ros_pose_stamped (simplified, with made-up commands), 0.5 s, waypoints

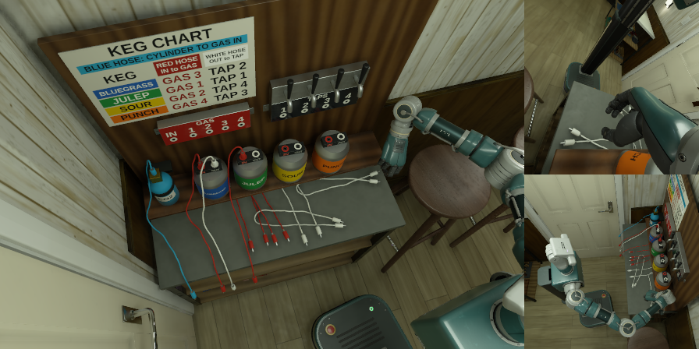R 533 -201 956, 9 3 -100, -87 50 -6, 26, tips 15 26 125, 24 67 125, 6 67 125, -10 40 66, -21 39 59. Base. Camera 210 422 2057, 39 -18 -91, -41 -91 0
pose: {position: {x: 0.5328, y: -0.2006, z: 0.9555}, orientation: {x: -0.502, y: 0.863, z: -0.010, w: 0.048}}
gripper: {position: 0.0264}
thumb: {thumb_x: 0.0148, thumb_y: 0.0260, thumb_z: 0.1245}
index: {index_x: 0.0237, index_y: 0.0674, index_z: 0.1255}
middle: {middle_x: 0.0065, middle_y: 0.0674, middle_z: 0.1254}
ring: {ring_x: -0.0100, ring_y: 0.0398, ring_z: 0.0658}
little: {little_x: -0.0212, little_y: 0.0392, little_z: 0.0595}
base: {forward: 0.0000, left: 0.0000, turn_left: 0.000}

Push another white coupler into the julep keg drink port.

pose: {position: {x: 0.5456, y: -0.2098, z: 0.8188}, orientation: {x: -0.489, y: 0.870, z: -0.056, w: 0.022}}
thumb: {thumb_x: 0.0146, thumb_y: 0.0261, thumb_z: 0.1240}
middle: {middle_x: 0.0065, middle_y: 0.0679, middle_z: 0.1254}
ring: {ring_x: -0.0100, ring_y: 0.0396, ring_z: 0.0657}
little: {little_x: -0.0206, little_y: 0.0390, little_z: 0.0595}
